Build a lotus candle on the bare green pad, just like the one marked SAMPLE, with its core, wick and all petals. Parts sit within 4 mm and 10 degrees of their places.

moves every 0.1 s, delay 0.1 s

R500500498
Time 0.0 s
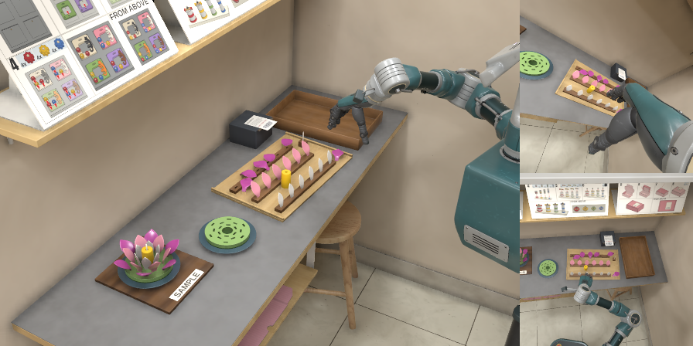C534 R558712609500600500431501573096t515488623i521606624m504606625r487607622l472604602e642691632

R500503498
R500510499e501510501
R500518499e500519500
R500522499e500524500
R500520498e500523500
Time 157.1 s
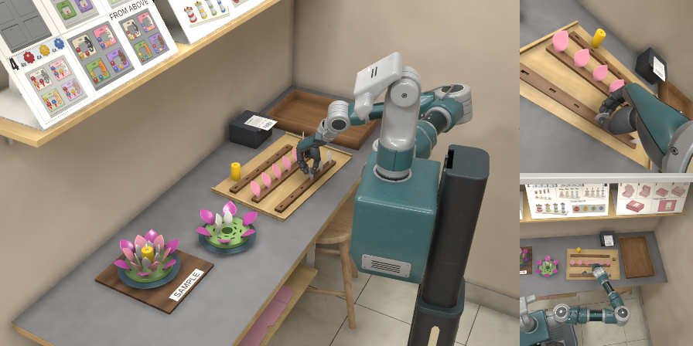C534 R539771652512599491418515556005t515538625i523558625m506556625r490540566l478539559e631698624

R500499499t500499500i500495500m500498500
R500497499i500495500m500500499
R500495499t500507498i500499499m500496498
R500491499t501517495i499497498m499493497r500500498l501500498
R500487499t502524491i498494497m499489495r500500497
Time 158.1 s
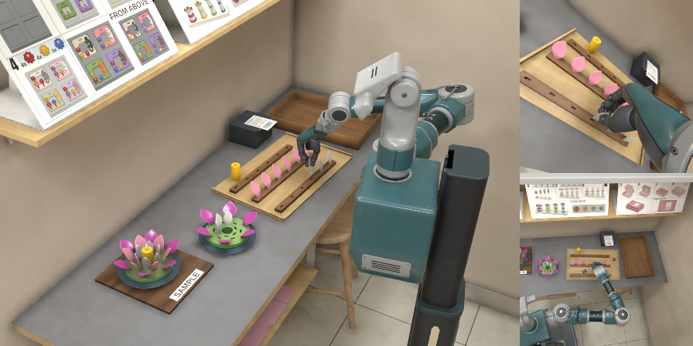C534 R539763652512599491418515556000t515542624i525554625m507553626r490540562l479540556e633698623

hold
R500497498r500500497l500501498e499504500
R498485496500498499500e500503500
R494473492500494499500e497503502
R489477485500489498500r499501498l500501498
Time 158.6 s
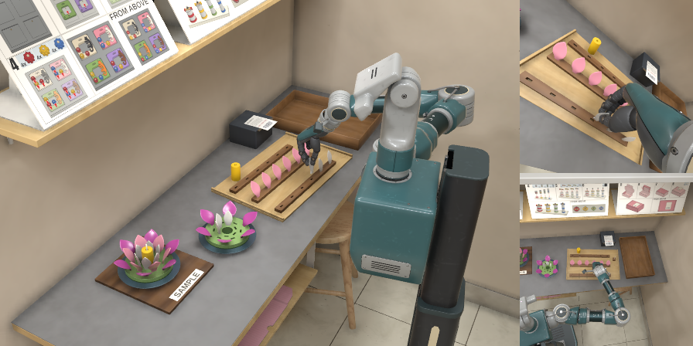C534 R539761652512599491418515555000t515541624i523554625m507552626r491540558l479541553e633699623

R484489480500485498500
R481498477500483497500
R480500476501482497500r500502499
R480500475501481497500
R481499475501481497500
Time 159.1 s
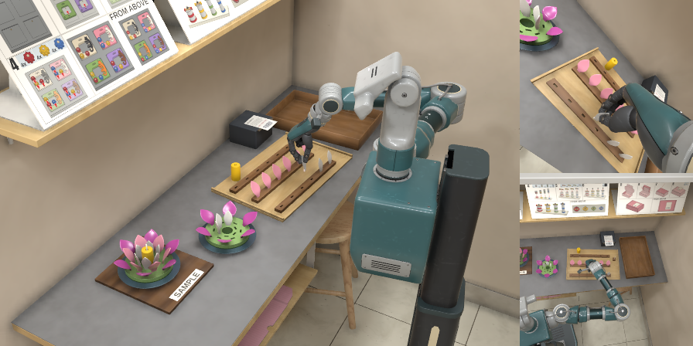C534 R531755643518598496407518532000t515541624i523554625m507552626r490541556l478542551e627699628

R481500475501481497500
R481500474501481498500
R480500475502481498500
R481499475502481498500
R481500474502481498500
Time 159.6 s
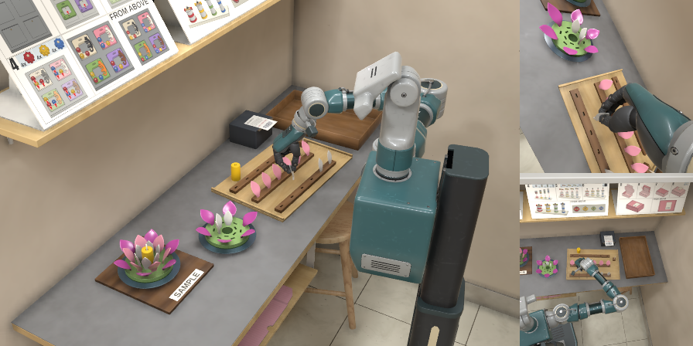C534 R521755631523597505403523499000t515541624i523554625m507552626r490543556l478542551e615699635

R481500474502481498500
R481500474502481498500
R481499475502481498500
R482499475502481498500
R482500474503481499500t501520491m499488493
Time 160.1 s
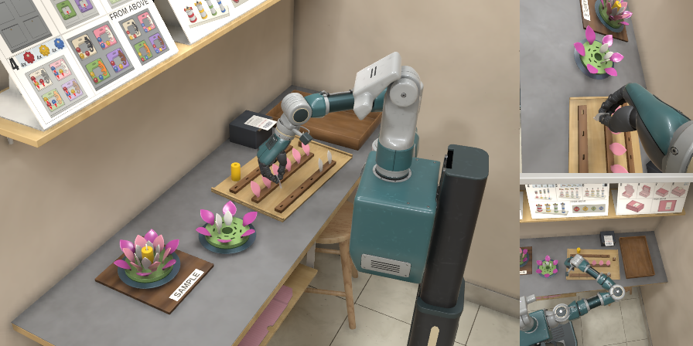C534 R511755619523596517409527467000t515541624i523554625m507552626r490543556l478542551e600701640

R483500474503481499500
R483500474503481499500
R482499475503481499500e466500503
R482499475503481499500e466498502
R482499475503481500500
